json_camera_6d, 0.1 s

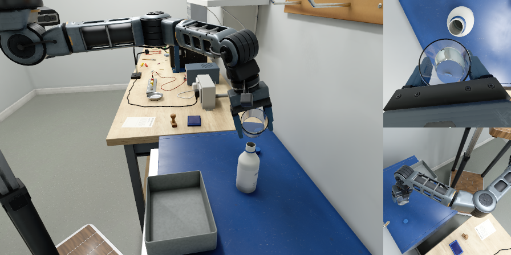R 174 4 634, 29 84 47, -96 25 15, 71. Camera 484, -3 -87 -50
{"arm": {"position": [0.174, 0.004, 0.634], "rotation": [-0.004, 0.488, -0.873, -0.956, 0.254, 0.146], "gripper": 0.071}}

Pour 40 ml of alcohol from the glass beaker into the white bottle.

{"arm": {"position": [0.173, 0.003, 0.634], "rotation": [-0.004, 0.489, -0.873, -0.956, 0.254, 0.146], "gripper": 0.059}}
